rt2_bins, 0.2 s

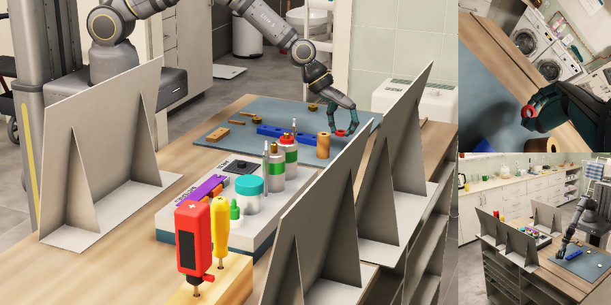R 649 117 62, 0 0 -100, 100 0 0, 23, tips 13 21 105, 20 56 106, 5 57 105. Base. Camera 1119 -1451 689, -41 82 -39, 90 44 -1

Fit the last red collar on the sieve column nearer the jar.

0 131 100 153 128 128 131 231 128 128 128 128 128 128 128 128 128 128 128 128
